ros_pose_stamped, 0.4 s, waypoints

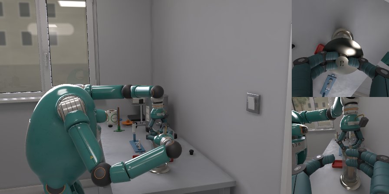R 417 -253 254, 1 100 1, 100 -1 0, 21, tips 0 -20 129, 12 18 131, -12 18 130. L 468 -110 207, 3 2 -100, -94 -33 -4, 17, tips 0 22 130, 12 -12 131, -12 -12 131. Base. Camera 79 -1420 614, 23 96 -15, 97 -24 -2
right_pose: {position: {x: 0.4169, y: -0.2535, z: 0.2539}, orientation: {x: -0.499, y: -0.498, z: -0.504, w: 0.499}}
right_gripper: {position: 0.0210}
right_thumb: {thumb_x: 0.0000, thumb_y: -0.0198, thumb_z: 0.1293}
right_index: {index_x: 0.0115, index_y: 0.0185, index_z: 0.1306}
right_middle: {middle_x: -0.0115, middle_y: 0.0181, middle_z: 0.1303}
left_pose: {position: {x: 0.4682, y: -0.1095, z: 0.2073}, orientation: {x: -0.817, y: 0.577, z: -0.008, w: 0.019}}
left_gripper: {position: 0.0172}
left_thumb: {thumb_x: 0.0000, thumb_y: 0.0221, thumb_z: 0.1302}
left_index: {index_x: 0.0115, index_y: -0.0120, index_z: 0.1313}
left_middle: {middle_x: -0.0115, middle_y: -0.0123, middle_z: 0.1309}
base: {forward: 0.0000, left: 0.0000, turn_left: 0.000}

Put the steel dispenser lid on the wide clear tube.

right_pose: {position: {x: 0.4170, y: -0.2535, z: 0.2534}, orientation: {x: -0.499, y: -0.498, z: -0.504, w: 0.499}}
right_gripper: {position: 0.0209}
right_thumb: {thumb_x: 0.0000, thumb_y: -0.0198, thumb_z: 0.1294}
right_index: {index_x: 0.0115, index_y: 0.0189, index_z: 0.1305}
right_middle: {middle_x: -0.0115, middle_y: 0.0182, middle_z: 0.1303}
left_pose: {position: {x: 0.4698, y: -0.1088, z: 0.2051}, orientation: {x: -0.817, y: 0.577, z: -0.007, w: 0.018}}
left_gripper: {position: 0.0026}
left_thumb: {thumb_x: 0.0000, thumb_y: 0.0137, thumb_z: 0.1277}
left_index: {index_x: 0.0115, index_y: -0.0030, index_z: 0.1261}
left_middle: {middle_x: -0.0115, middle_y: -0.0043, middle_z: 0.1267}
base: {forward: 0.0002, left: 0.0000, turn_left: 0.000}
